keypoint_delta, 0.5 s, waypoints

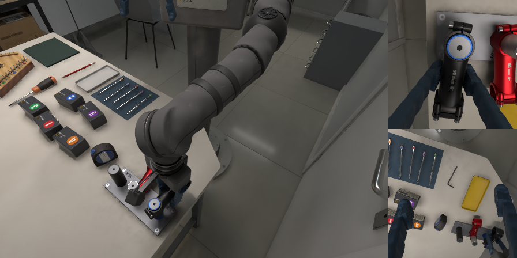R -124 232 605, 0 100 0, 98 0 -18, 124. L -57 521 204, -4 100 -4, -72 0 69, 26. Camera 586, 1 77 63, 100 -1 0

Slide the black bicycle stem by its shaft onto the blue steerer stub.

R500500500 L500514501505501492492501505
